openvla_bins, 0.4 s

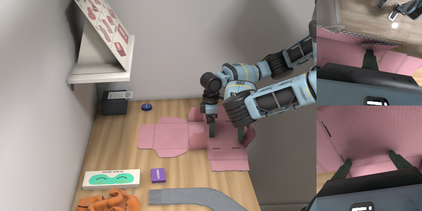R 221 94 1880, 4 90 44, -2 44 -90, 109. L 329 129 1776, 4 90 44, -4 44 -90, 0. Base. Camera 1716, -5 -90 -44

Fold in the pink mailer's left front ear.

128 128 128 128 128 128 255 110 129 113 135 130 124 0 128 128 128
